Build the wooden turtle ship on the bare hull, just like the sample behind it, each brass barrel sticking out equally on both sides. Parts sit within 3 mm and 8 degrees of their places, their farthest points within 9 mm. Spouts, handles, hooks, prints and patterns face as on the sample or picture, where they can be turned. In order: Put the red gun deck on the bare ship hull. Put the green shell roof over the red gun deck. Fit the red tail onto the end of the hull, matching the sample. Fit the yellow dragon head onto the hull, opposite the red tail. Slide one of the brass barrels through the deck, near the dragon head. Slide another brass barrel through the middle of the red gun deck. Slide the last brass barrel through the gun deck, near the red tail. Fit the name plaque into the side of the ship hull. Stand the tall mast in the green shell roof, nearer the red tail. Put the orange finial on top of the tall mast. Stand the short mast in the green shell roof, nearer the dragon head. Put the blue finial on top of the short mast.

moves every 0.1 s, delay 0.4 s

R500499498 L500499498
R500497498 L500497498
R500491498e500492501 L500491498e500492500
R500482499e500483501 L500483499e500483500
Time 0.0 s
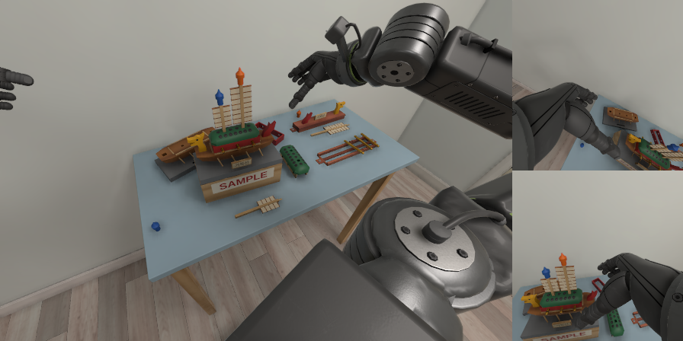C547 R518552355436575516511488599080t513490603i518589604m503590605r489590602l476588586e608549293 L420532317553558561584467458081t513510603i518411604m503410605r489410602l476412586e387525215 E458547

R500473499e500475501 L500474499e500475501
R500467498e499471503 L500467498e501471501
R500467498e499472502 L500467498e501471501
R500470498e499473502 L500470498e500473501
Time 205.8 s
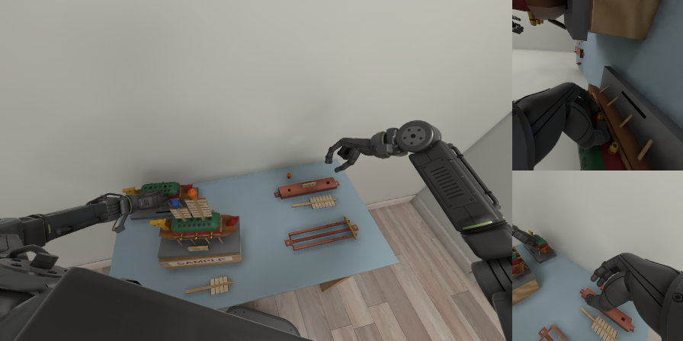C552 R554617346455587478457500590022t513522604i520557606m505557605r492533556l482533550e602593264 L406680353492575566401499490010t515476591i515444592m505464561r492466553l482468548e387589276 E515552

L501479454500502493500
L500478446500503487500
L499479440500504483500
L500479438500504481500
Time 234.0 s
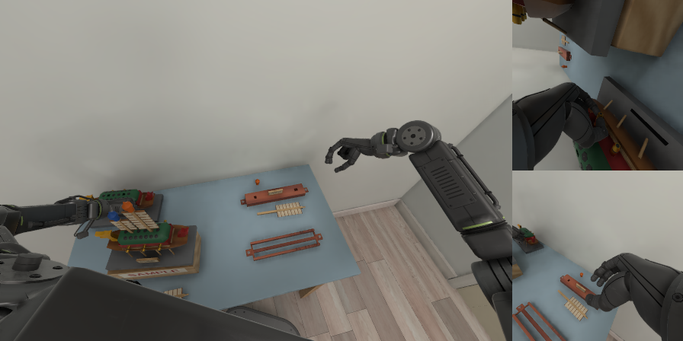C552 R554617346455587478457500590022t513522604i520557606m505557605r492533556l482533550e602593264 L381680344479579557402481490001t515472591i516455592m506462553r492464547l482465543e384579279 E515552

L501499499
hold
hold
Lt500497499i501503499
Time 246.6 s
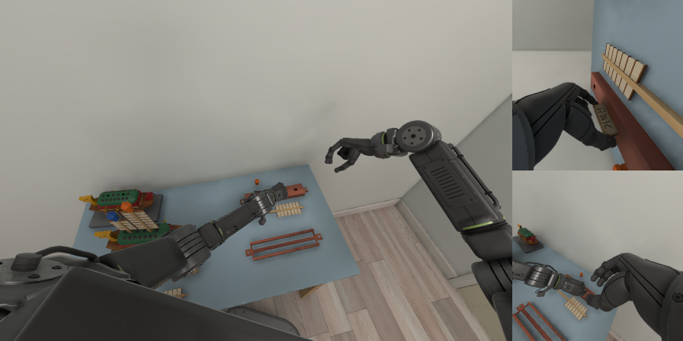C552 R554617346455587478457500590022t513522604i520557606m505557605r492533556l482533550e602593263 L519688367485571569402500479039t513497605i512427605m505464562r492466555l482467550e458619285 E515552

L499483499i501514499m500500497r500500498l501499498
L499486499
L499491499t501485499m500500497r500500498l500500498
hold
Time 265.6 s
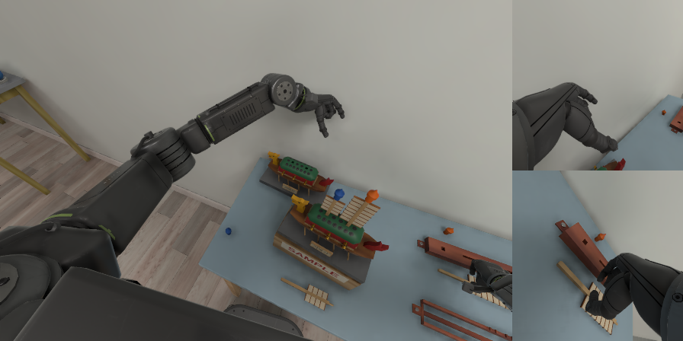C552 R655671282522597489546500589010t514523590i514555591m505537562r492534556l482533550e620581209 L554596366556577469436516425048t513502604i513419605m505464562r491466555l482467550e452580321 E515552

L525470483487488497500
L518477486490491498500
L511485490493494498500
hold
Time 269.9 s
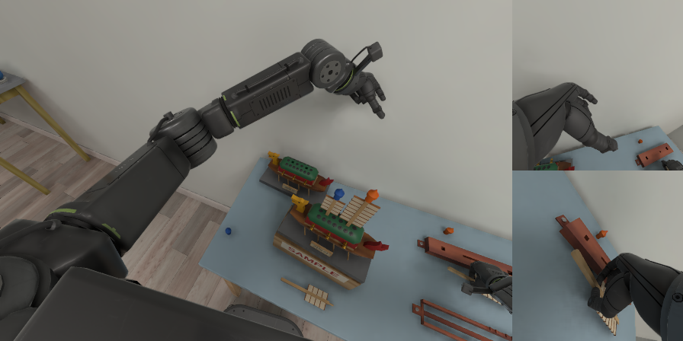C552 R657673281522597489546500589000t515529590i516547591m505537556r492534551l482534546e620583209 L572575357570561463459492409048t513502604i513419605m505464562r491466555l482467550e464570322 E515552

R499494499t501508497m500500498l500500498
R499490499m500500498r500500498
R498485499m500500498r500501498l500501498
R498483499m500501498
R499483500
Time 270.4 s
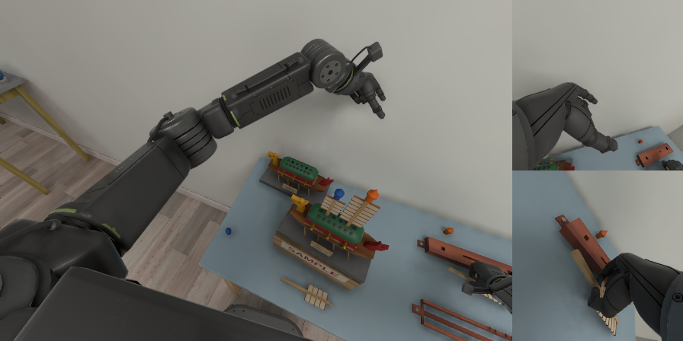C552 R657673281521597489546500589000t515529590i516546591m505537556r492535550l482534546e620583209 L572575357570561463459492409048t513502604i513419605m505464562r491466555l482467550e464570322 E515552

R498485500
R499489499
hold
hold
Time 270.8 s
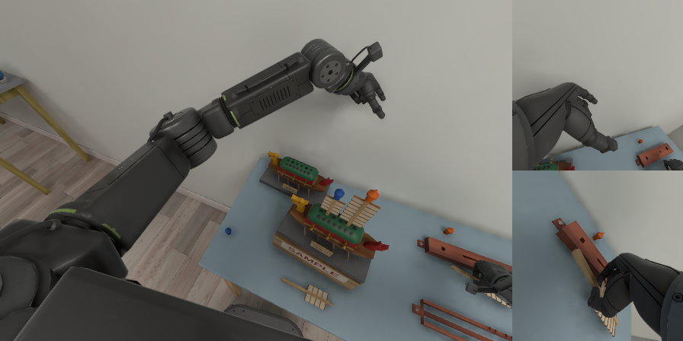C552 R657669281522597489546500589000t515530590i516547591m506537554r492536548l482535543e621579209 L572575357570561463459492409048t513502604i513419605m505464562r491466555l482467550e464570322 E515552

hold
hold
R496497501501499498500 Lt500494500i500506500
R493495504501497495500 Lt500488500i500511500
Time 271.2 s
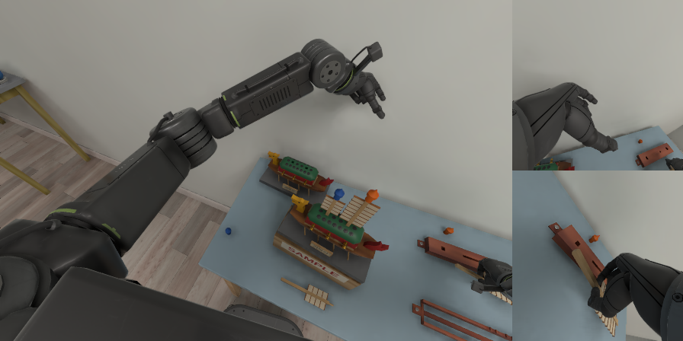C552 R657666282522597489545500589000t515530590i516547591m505538553r492536548l482535543e622576208 L572575357570561463459492409048t513502604i513419605m505464562r491466555l482467550e465570322 E515552

R488491508502494492500 Lt500488500i500512500
R483488512503491488500 Lt500488500i500511500
R479485516504488485500 Lt500490500i500512500
R476483518505486482500 Lt500491500i500512500
R475482519505486481500 Lt500492500i500505500
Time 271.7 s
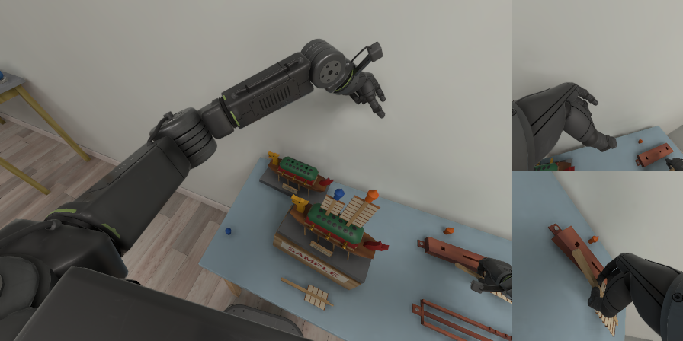C552 R656665282523597490545499589000t515530590i516547591m505538553r492536548l482535543e622576208 L572575357570561463459492409040t513497604i513425605m505464562r491466555l482467550e464570322 E515552

R474482520505485481500i502492496r500501499 Lt500498500i500504500
R475482520505485481500t501509496i502491495e495511498 Lt500497500
R474482520505485481500t501511494i502489493 Lt500498499i500505499
R475482520505485481500t502512494i501488492 Lt500492499i501509498m500500498r500500498l500499499
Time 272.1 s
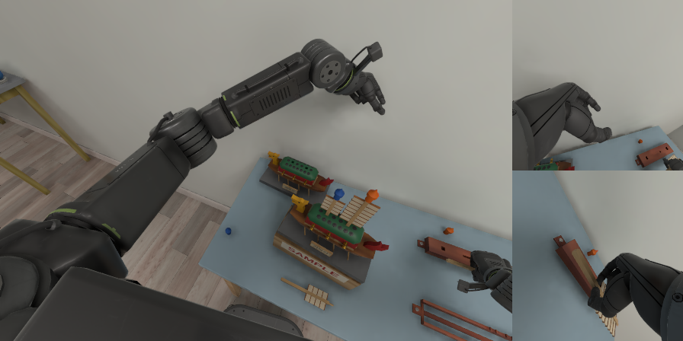C552 R651661287539592497533490594000t515530590i516547591m505538553r492536548l482535543e621578206 L572575357570561463459492409019t513483604i513440606m505464562r491466555l482467550e464570322 E515552

R475482520505485480500t501508496i499492495 Lt500499500i500501500m500500501r500501500l500499500
R475482520505485480500 Li500497501m500500501r500500501l500500501
R475482520505485480500 Li499495501
R475482520505485481500t501510495i502490494
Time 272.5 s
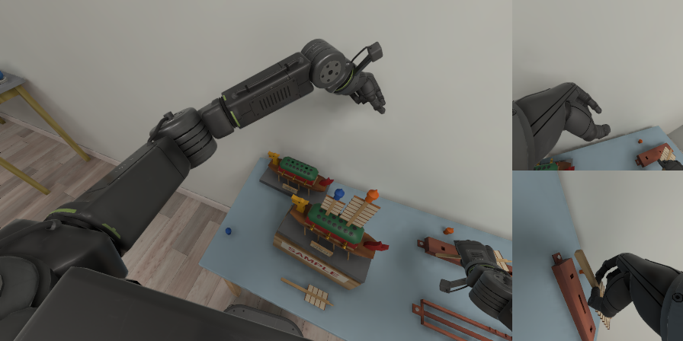C552 R644655294557581510513480597000t515530590i518546592m505538553r492537547l482535543e619581205 L572575357570561463459492409012t513479604i513444605m505464562r491466555l482467550e465570322 E515552

R476483520505485481500t502512494i503489493
R476483520505485481500t502514492i503488491
R476483520505485481500t502515491i503486490
R476483520505485481500t502517490i503485489
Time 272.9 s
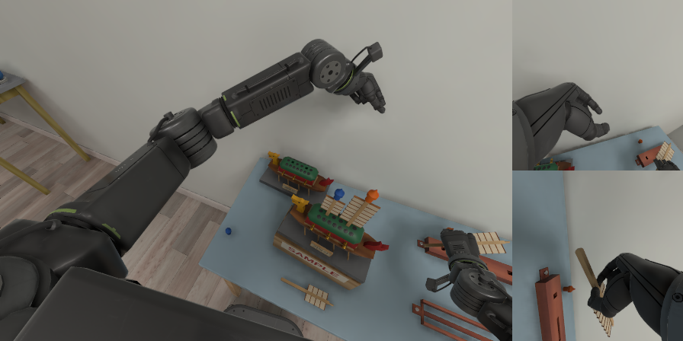C552 R636649302571566525491474596000t515530591i515546592m505538553r492537547l482535543e617586205 L572575357570561463459492409011t513477604i513445605m506464562r491466556l482467550e465570322 E515552

R476483520505484481500
R477483519505484480500i503485489
R477483520505484480500
R477483520505485480500e498506511
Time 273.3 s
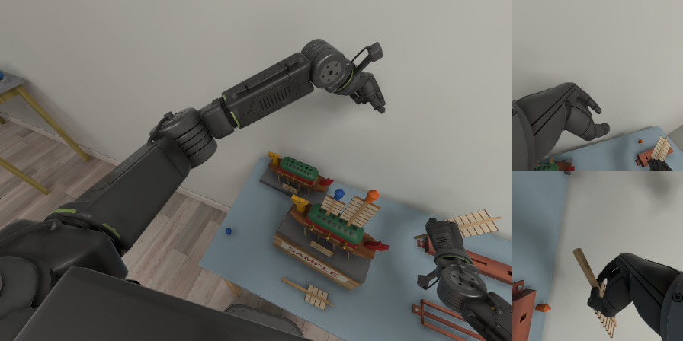C552 R629643309578548540469473591000t515530591i516546592m505538553r492537547l482535543e615590205 L572575357570561463459492409011t513478604i513444605m506464562r491466556l482467550e465570322 E515552

R477483520505485481500
R478483520505485481500
R478483520505485481500
R478483520505485481500
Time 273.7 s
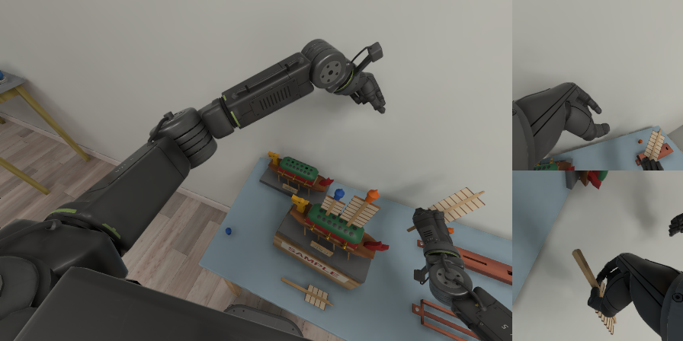C552 R621637316578528556448478583000t515530591i516546592m505538553r492537547l482535543e613594207 L572575357570561463459492409011t513478604i513444605m506464562r491466556l482467550e465570322 E515552

R478483520505485481500
R478483520505484481500
R479482520505484481500
R479482521504485480500
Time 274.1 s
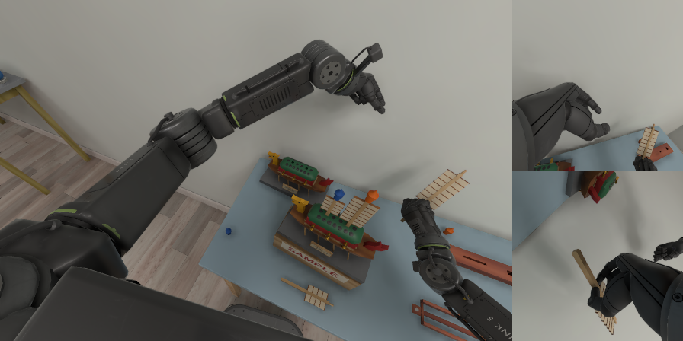C552 R614631324571508570431487571000t515530591i516546592m505538553r492537547l482535543e613595211 L572575356570561463459492409011t513478604i513444605m506464562r491466556l482467550e465570322 E515552

R479482521504485480500
R478482521504485480500 L501502497
R479482520505485481500 L505505495
R481483519504486482500 L510509493
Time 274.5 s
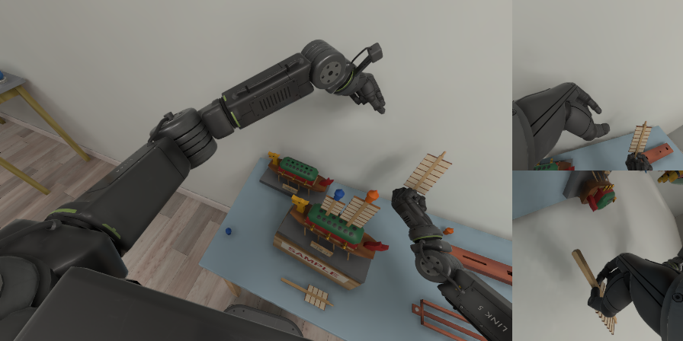C552 R607625331558489581418499558000t515530591i516546592m505538553r492537547l482535543e614595216 L572575356570561463459492409011t513478604i513444605m506464562r491466556l482467550e465570322 E515552

R483485517504487484500 L513512491
R486488513503490488500t503515492i503486490 L513511491
R490491509502493491500t502510494i502490493 L510509492
R493494504501496495500t502509495i502491494 L506505495
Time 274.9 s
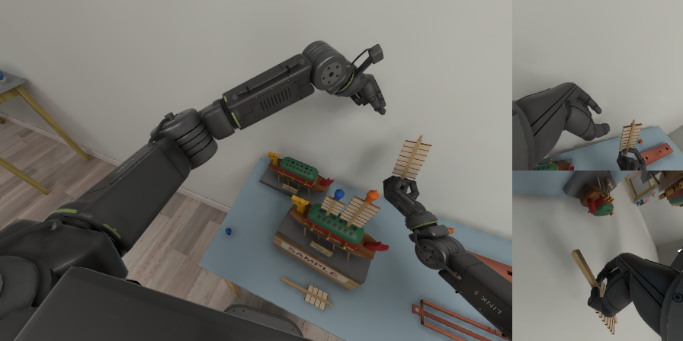C552 R600620338542476588412514546000t515530591i516546592m505538553r492537547l482535543e616593223 L572576356570561463459492409011t513478604i513444605m506464562r491466556l482467550e465571322 E515552

Rt501508496i502493495
hold
hold
hold
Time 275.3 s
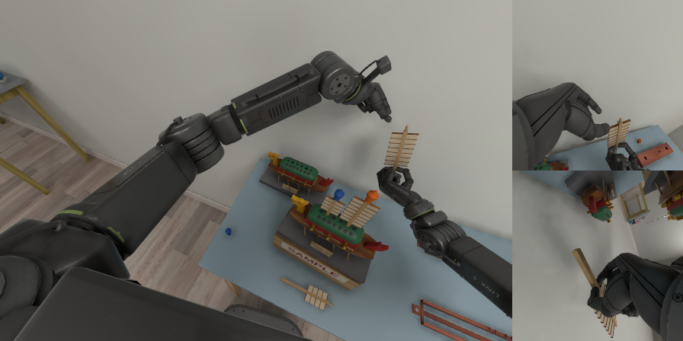C552 R594615344523466591410528534000t515530591i516546591m505538553r492537547l482535543e617590229 L577580354570561463459492409011t513478604i513444605m506464562r491466556l482467550e468572321 E515552

hold
hold
L497500499
R499499499
